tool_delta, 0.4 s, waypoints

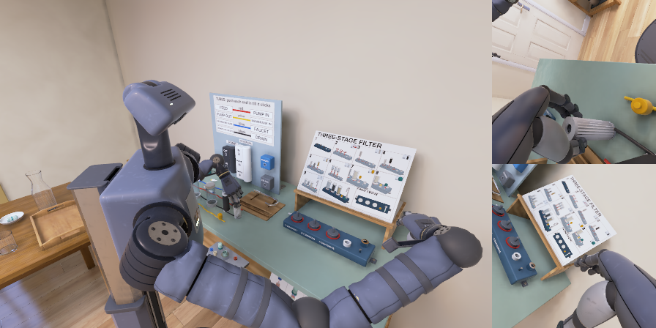R 426 482 516, 25 91 34, 12 -38 92, 96, tips 15 -12 123, 21 106 124, 4 106 125, -13 107 122, -28 104 102. L -70 655 997, 35 93 12, -30 0 95, 25, tips 15 -26 124, 24 -66 126, 7 -66 125, -9 -40 60, -21 -40 54. Base. Camera 742, -1 41 91, 100 3 0

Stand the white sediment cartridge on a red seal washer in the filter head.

R500500500 L478495477499500498485t503477493i498513496m499510496r500499497l500499498 B500500500
